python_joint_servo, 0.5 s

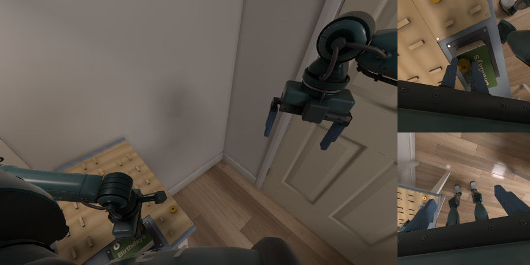R joints 97 25 -86 93 -83 97 -111, 464 -74 336, 0 0 -100, 0 -100 0, 110. L joints 25 71 -70 134 -134 74 0, 237 264 64, 0 0 -100, -91 -41 0, 23. Torso joints 500. Base. Head 20 43. Camera 107 29 629, 69 25 -68, 34 -94 0
right.servo_j([1.690, 0.442, -1.497, 1.628, -1.455, 1.689, -1.945])
right.gripper.move(0.110)
left.servo_j([0.438, 1.243, -1.223, 2.341, -2.344, 1.299, -0.002])
left.gripper.move(0.023)
torso.move(0.500)
base.move(0.000, 0.000, 0.000)
head.move(0.352, 0.751)

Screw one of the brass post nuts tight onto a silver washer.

right.servo_j([1.689, 0.443, -1.498, 1.630, -1.456, 1.688, -1.944])
left.servo_j([0.547, 1.257, -1.347, 2.341, -2.337, 1.262, -1.026])
left.gripper.move(0.000)
head.move(0.349, 0.750)
